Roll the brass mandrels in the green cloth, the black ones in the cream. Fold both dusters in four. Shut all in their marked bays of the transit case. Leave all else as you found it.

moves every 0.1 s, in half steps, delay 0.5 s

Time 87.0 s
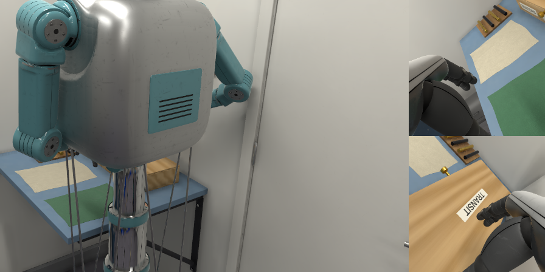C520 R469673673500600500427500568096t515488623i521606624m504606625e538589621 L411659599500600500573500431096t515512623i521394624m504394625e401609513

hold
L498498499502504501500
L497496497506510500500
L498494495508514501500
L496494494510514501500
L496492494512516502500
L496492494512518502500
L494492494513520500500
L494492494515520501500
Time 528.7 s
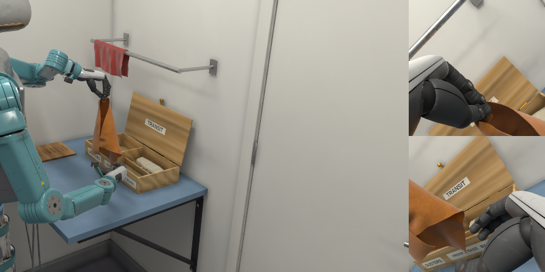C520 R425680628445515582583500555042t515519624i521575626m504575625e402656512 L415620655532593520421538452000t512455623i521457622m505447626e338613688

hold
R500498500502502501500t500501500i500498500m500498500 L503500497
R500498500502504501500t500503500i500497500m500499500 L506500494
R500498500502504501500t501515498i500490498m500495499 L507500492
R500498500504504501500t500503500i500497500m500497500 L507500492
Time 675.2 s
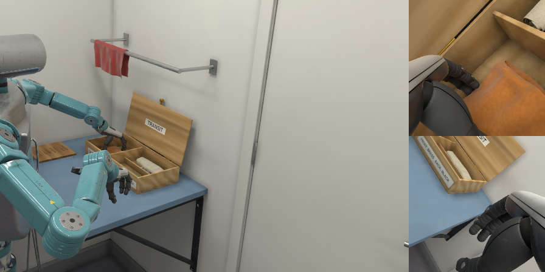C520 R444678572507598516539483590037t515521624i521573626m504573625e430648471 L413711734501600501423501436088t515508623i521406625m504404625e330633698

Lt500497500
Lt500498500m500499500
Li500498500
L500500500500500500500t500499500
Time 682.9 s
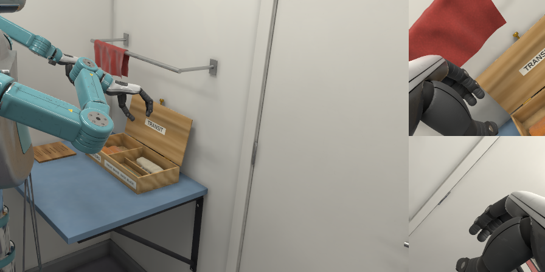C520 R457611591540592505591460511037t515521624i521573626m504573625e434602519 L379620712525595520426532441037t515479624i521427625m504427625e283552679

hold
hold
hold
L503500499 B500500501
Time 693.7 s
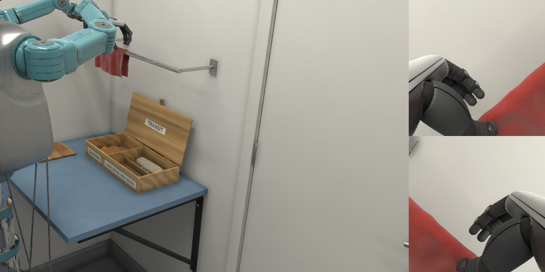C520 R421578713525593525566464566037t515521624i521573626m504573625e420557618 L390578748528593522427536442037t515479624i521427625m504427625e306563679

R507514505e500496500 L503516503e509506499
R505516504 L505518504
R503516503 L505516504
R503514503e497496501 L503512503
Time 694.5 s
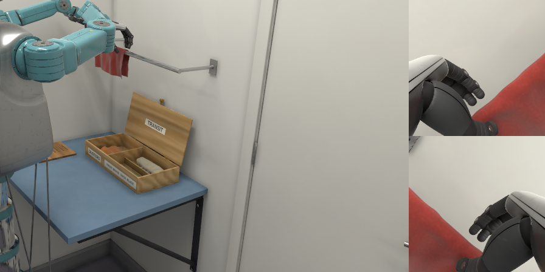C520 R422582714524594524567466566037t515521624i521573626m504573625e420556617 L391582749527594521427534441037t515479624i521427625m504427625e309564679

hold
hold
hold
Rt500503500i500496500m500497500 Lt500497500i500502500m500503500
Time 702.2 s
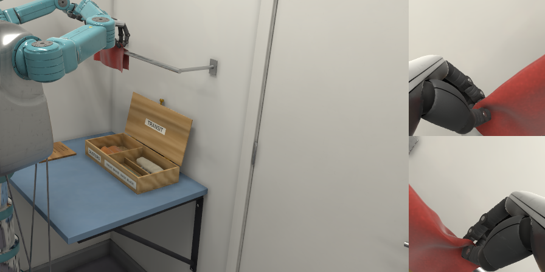C520 R421577713526593525566464565000t516538624i525549625m504552624e420553617 L390577748528593522427536442000t515460623i522447625m504449624e307563679

R496488488503500497500 L492488487m501506498
L498496495
Rt505521492i496484493m501491497
hold
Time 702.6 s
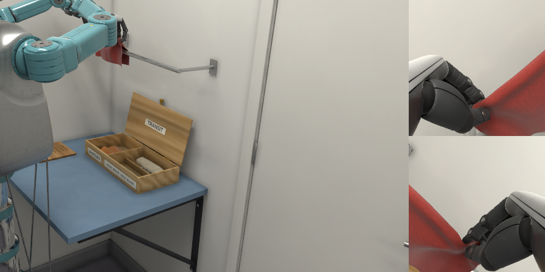C520 R419572711529592528565460564000t512540623i522549625m504552624e422551616 L388572746531592525429540443000t515459623i521447625m504449624e302563680

Lt503479491
Rt506522491i497483492m502491496
hold
hold
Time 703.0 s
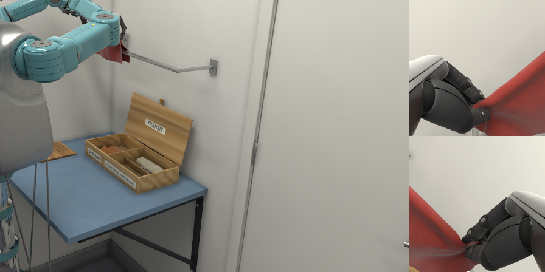C520 R419570709531590531564457563000t513540623i524549625m503552625e424550615 L387570743534590527430543444000t515460623i520447625m504449624e298564680

hold
Rm500490495
hold
hold
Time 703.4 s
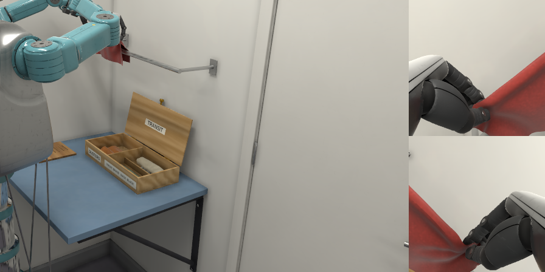C520 R419570709531590530564457564000t511540623i522549625m504552626e424550615 L387570743534590527430543444000t515460623i520447625m504449624e298564680

hold
Rt505522491
hold
hold
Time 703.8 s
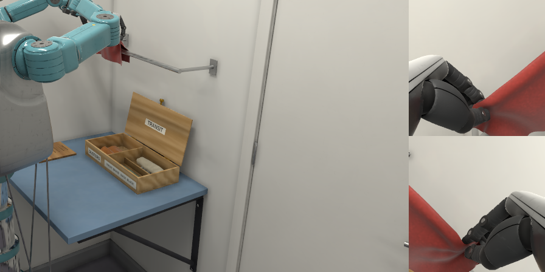C520 R419570709531590530564457564000t512540623i523549625m504552626e424550615 L387570744534590527430543444000t515460623i520447625m504449624e298564680

hold
hold
hold
R498492495501498498500 L496494492501498498500
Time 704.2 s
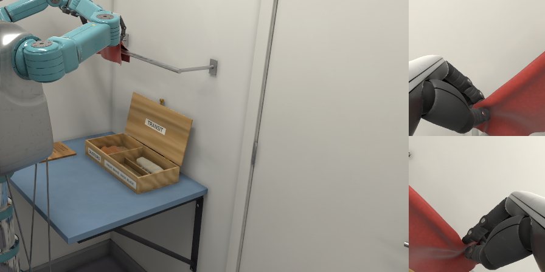C520 R419570709531590530564457564000t512540623i524549625m504552626e424550615 L387570744534590527430543444000t515460623i520447625m504449624e298564680

R494486487503498497500 L495488485503498497500
R493484483503498497500 L493484478504498495500
R494484481503498497500 L491484478504498495500e472498501
R496488482504498495500e519490490 L491488478503498497500e474498501
R495492479504498495500e519488488 L492490476503498497500e477500500
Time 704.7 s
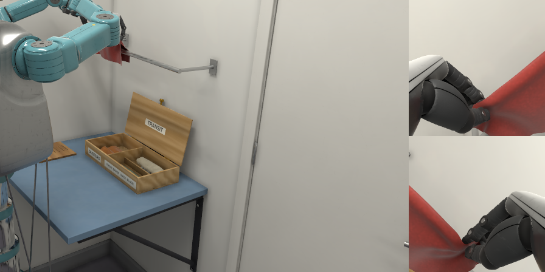C520 R419570709531590530564457564000t512540623i524549625m504552626e424550615 L387570743534590527430543444000t515460623i520447625m504449624e298564680

R496496475503496497500 L493496472502496494500
R497498473503496497500 L492500470502496494500
R499500472503496497500 L493500466504496495500
R498502470503496497500 L494500464503496497500
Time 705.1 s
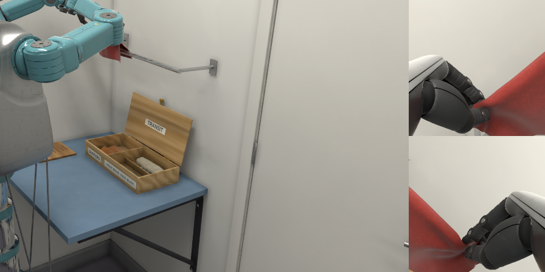C520 R417567705532588534561453563000t512540623i524549625m504552626e427549613 L386567739536588530432547444000t515460623i520447625m504449624e293564680

R499502466504496495500 L494502462503494497500
R502502465504494495500 L496502458504494495500
R502502465503494497500 L494500458503494497500
R501502466503494499500 L496502458503494497500
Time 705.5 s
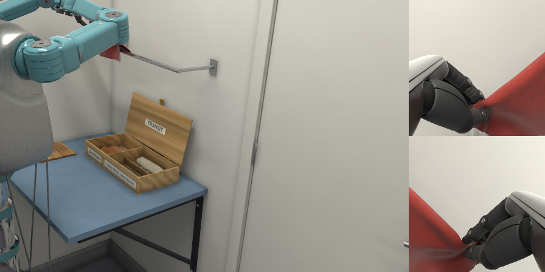C520 R417566700534586537558449564000t512540623i524549625m504552626e432547611 L384566733538586533436551443000t515460623i520447625m504449624e288565680

R502502469503494499500 L497504461503494497500
R504506470503494499500 L496506463503494499500
R504512470501494498500e524500479 L496510463500494500500
R504518470501494498500 L497518461501494498500e496504499
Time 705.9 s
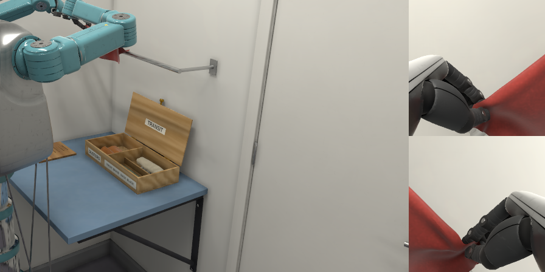C520 R417566693535584542554445564000t512540623i524549625m504552626e439548607 L383566724540584538440555442000t515460623i520447625m504449624e283568680

R504522470503494499500 L497524461501494498500
R504528472501494498500 L496528463503494499500
R503532473501492498500 L498532463502492501500
R505534474500492500500 L499534466500492500500
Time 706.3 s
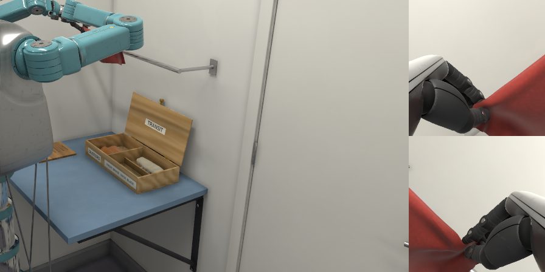C520 R417567686534582545550443565000t512540623i524549625m504552626e445549602 L382567716539582541444557440000t515460623i520447625m504449624e281570679

R505536474500494500500 L499534466500494500500
R504534476500494500500 L499536468500494500500
R503532480 L497534471500494500500
R503532480500496500500 L499532472500496500500
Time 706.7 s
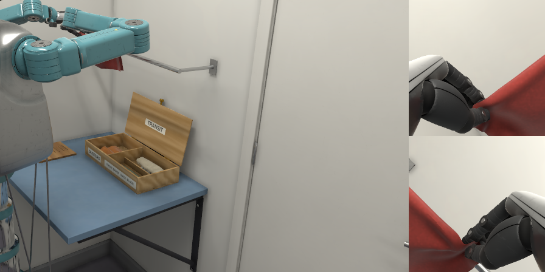C520 R418572679533581548546442567000t512540623i524549625m504552626e450551598 L381572708538581544447559438000t515460623i520447625m504449624e281572679

R502532482500494500500 L500530475500496500500
R504532482500494500500e515514482 L499532474500494500500
R504532482500496500500e512510483 L498532476e507514498
R502532482500496500500 L499532478499496502500e509512499
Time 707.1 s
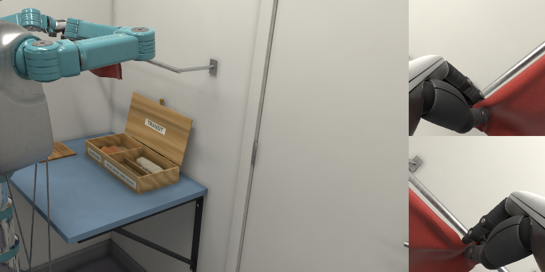C520 R419579674531581550542441569000t512540623i524549625m504552626e455555594 L381580701536581546451559436000t515460623i520447625m504449624e282576679

R502532484500496500500 L499532478499494502500e511516498
R503532484498496499500 L500534477e512520496
R503532486497496501500 L499532478500496500500e510520495
R501534485499496502500 L498532482500496500500e508520494
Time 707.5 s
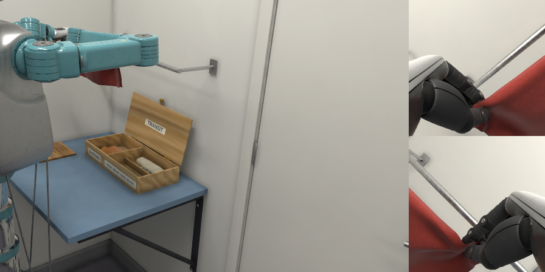C520 R420587670529581551540441570000t512540623i524549625m504552626e458559590 L380587695534581548453559434000t515460623i520447625m504449624e284581678

R502530488500496500500 L500532483500496500500e508520494
R502530488 L500530483e508518494
R501532490500498500500 L499530485499498502500
R501530490500498500500 L498530487499496502500
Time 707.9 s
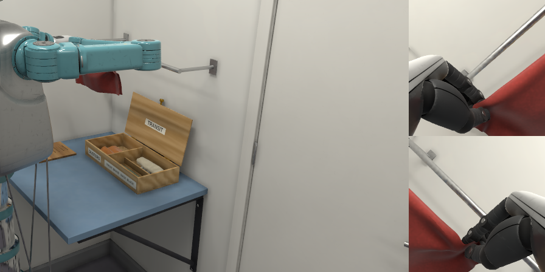C520 R420593667528581552537441572000t512540623i524549625m504552626e461562587 L380594690533581549455559433000t515460623i520447625m504449624e286584678

R501528490500496500500 L500530487
R501528492 L500528489498498499500
R500526494497498501500 L499526491
R502524494 L499526491500498500500
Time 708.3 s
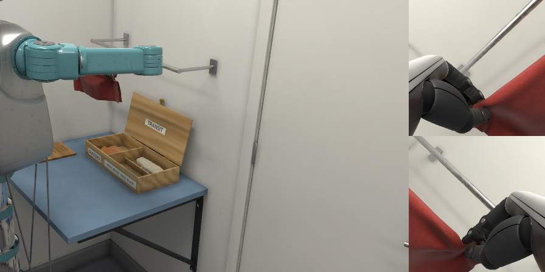C520 R420600664526581552536442573000t512540623i524549625m504552626e462566585 L380600686531581549456559432000t515460623i520447625m504449624e288589676

R502524494 L500522494500498500500
R501522496500498500500e501506496 L500520494
R501512498 L501512496
hold
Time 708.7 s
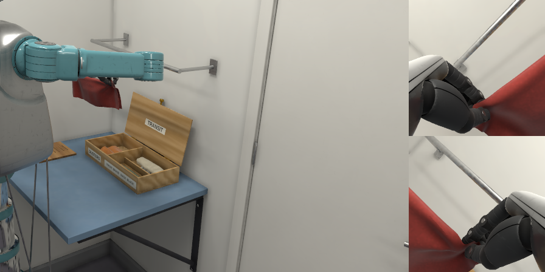C520 R420607662525581553534442574000t512540623i524549625m504552626e463570583 L380607684530582549458558430000t515460623i520447625m504449624e289593675

hold
hold
hold
hold
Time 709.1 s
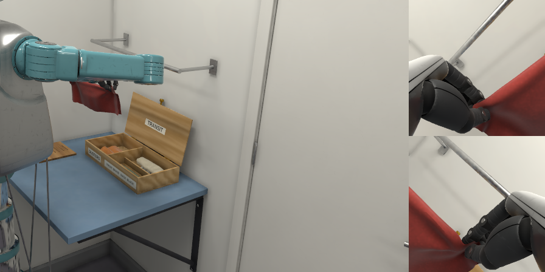C520 R421611661524582552534443575000t512540623i524549625m504552626e464573581 L380611682530582549458558430000t515460623i520447625m504449624e289596674

hold
hold
hold
hold
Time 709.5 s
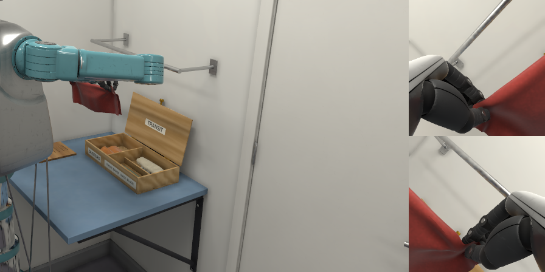C520 R421611661524582552534443575000t512540623i524549625m504552626e464572581 L380611682530582549458558430000t515460623i520447625m504449624e289596674

hold
B500500496
B499499487
B499498475
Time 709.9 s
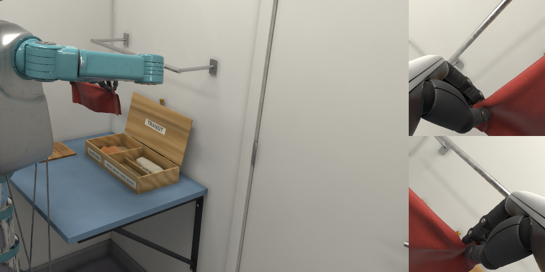C520 R421611661524582552534443575000t512540623i524549625m504552626e464572581 L380611682530582549458558430000t515460623i520447625m504449624e289596674

L501500498 B498498463
B498498453
B497497445
B497496437
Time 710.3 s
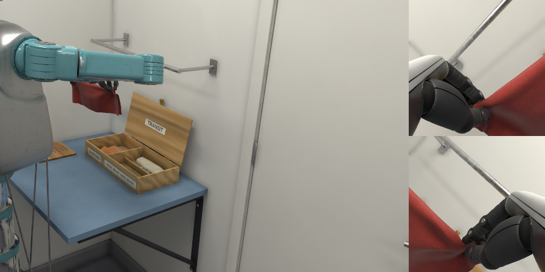C520 R422611660524582552534443574000t512540623i524549625m504552626e464572581 L381611682530582549458558430000t515460623i520447625m504449624e290596674

B497496431
B496496427
B496496426
B496496425
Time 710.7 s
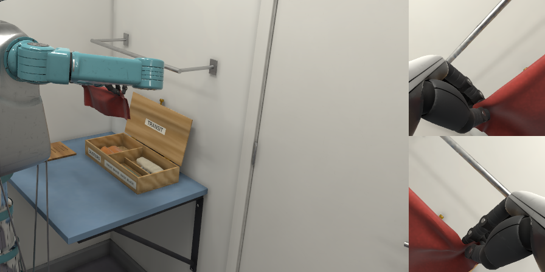C520 R433611648531582549543442569000t512540623i524549625m504552626e465572567 L395611675536582545449558436000t515460623i520447625m504449624e302596678

B496496427
B497496431
B497496436
B497496443
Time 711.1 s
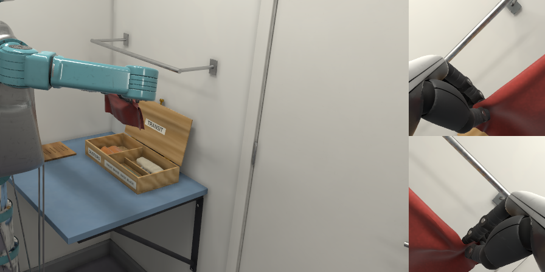C520 R449611624540582541557443558000t512540623i524549625m504552626e462572538 L417612659545582536437558448000t515460623i520447625m504449624e326596681

B498497451
B498498461
B498499472
B499499484
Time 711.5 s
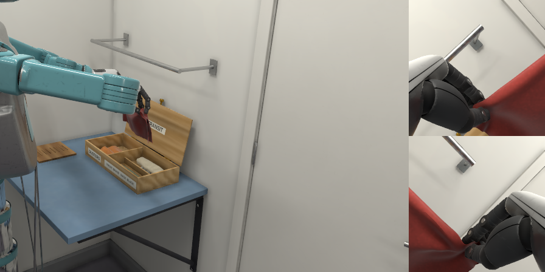C520 R459611597549582531569442544000t512540623i524549625m504552626e453572510 L436611637552582525427558464000t514460623i520447625m504449624e353596680

hold
hold
hold
hold
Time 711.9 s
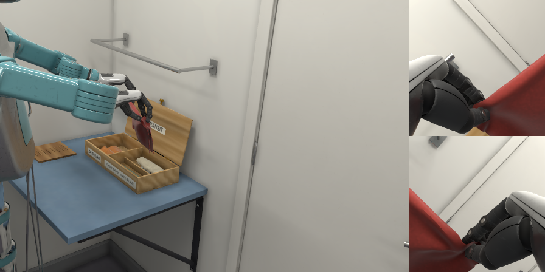C520 R462611578552582524574442534000t512540623i524549625m504552626e443572491 L445611622555582518422558475000t514460623i520447625m504449624e370596675

hold
hold
hold
hold
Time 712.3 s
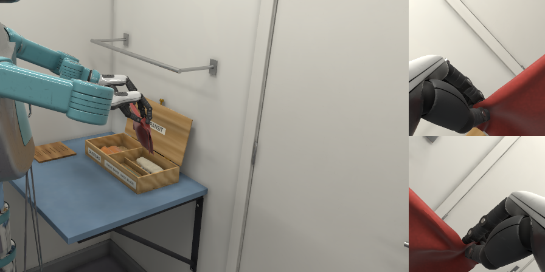C520 R462611576553582523575443533000t512540623i524549625m504552626e441572488 L446611620555582517422558476000t514460623i520447625m504449624e373596674

hold
hold
hold
hold
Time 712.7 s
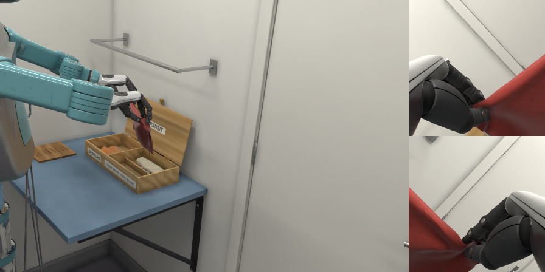C520 R462611576553582523575442533000t512540623i524549625m504552626e441572488 L446611620555582517422558476000t514460623i520447625m504449624e373596674

hold
hold
hold
R500510506500498500500 L498510506500498500500
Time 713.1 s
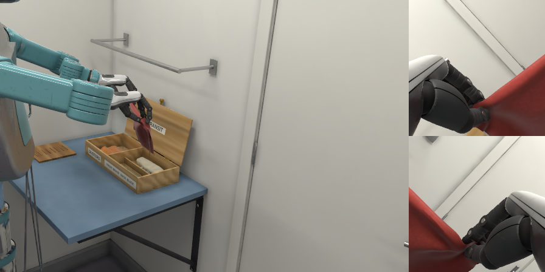C520 R462611576553582523575442533000t512540623i524549625m504552626e441572488 L446611620555582517422558476000t514460623i520447625m504449624e373596674

R502522513 L496520511499496502500
R501528515499496502500 L495528515499494502500
R500530517499494502500 L494530517499494502500
R502532520499494502500 L492534516501494503500
R502534520499494502500 L492536516501494503500
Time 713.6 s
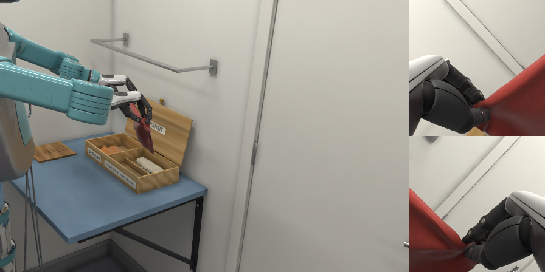C520 R462611576553582523575442533000t512540623i524549625m504552626e441572488 L446611620555582517422558476000t514460623i520447625m504449624e373596674

R501536522499494502500e500514517 L491538518500494500500
R500540523500494500500e502514520 L491538518500494500500
R500542523500494500500 L491540520499494502500
R501542526499492502500 L491542520499494502500e483508507
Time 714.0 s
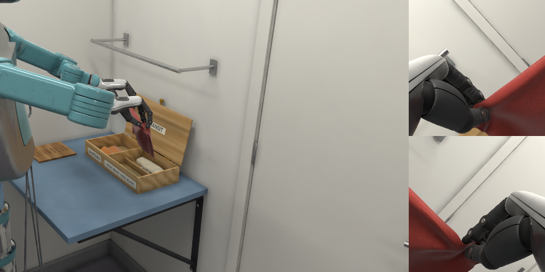C520 R462617579551582524574443535000t512540623i524549625m504552626e441576490 L445617623554582518422557473000t514460623i520447625m504449624e371598674

R501542526499492502500 L491544520499492502500e483508505
R500546525499492502500 L490546522499492502500e482512502
R500546525500492500500 L488546521499492502500e480514502
R499548527500492500500 L488548521500492500500e481516500
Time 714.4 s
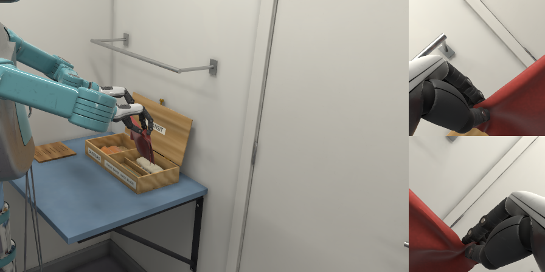C520 R463625584550583526573444539000t512540623i524549625m504552626e441579494 L443625626552583521423556469000t514460623i520447625m504449624e367602675

R501546528500492500500 L488548521500492500500e483516500
R498548529501492503500 L486548521500492500500e484514498
R498548529501490503500 L486548521500492500500
R498546531500490500500 L486548523500490500500
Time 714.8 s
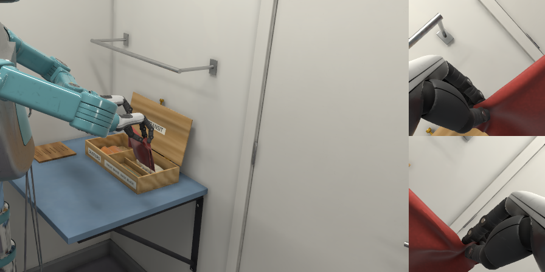C520 R463634590547584528572445543000t512540623i524549625m504552626e440584499 L441634631550584523424555465000t514460623i520447625m504449624e363604676

R497548533500490500500 L483548524500488500500
R497546533500488500500e491522531 L483546526500488500500
R497546533500488500500e491520531 L483546524500490500500
R497544533501490498500e487524531 L483546524500490500500
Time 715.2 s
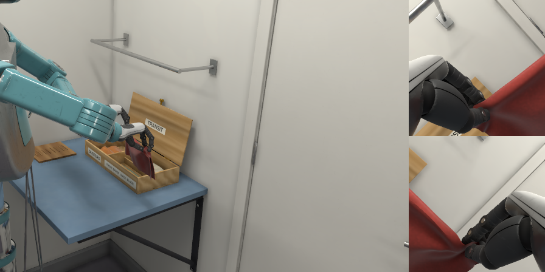C520 R462645596545584531570446547000t512540623i524549625m504552626e439590504 L438645636548584526426555460000t514460623i520447625m504449624e359607676

R496544530500490500500e484526528 L484544520500490500500
R497542527500492500500e484524526 L486544516500492500500
R497542520500494500500e483524524 L489542513500494500500
R498542516500494500500e483524519 L494542511500496500500
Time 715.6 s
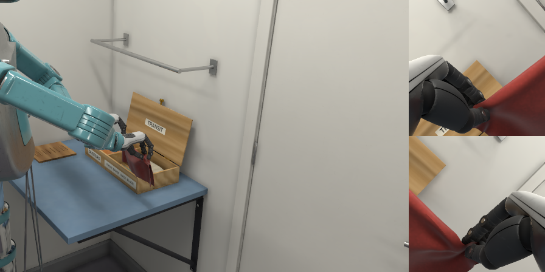C520 R462655603542584534566446553000t512540623i524549625m504552626e437595510 L435655641546584530430555454000t515460623i520447625m504449624e355611675

R500540511e483522517 L497540508
R501538504e484522516 L498538506500498500500
R501536503503500499500e483522513 L499536502
R500536500 L500536500
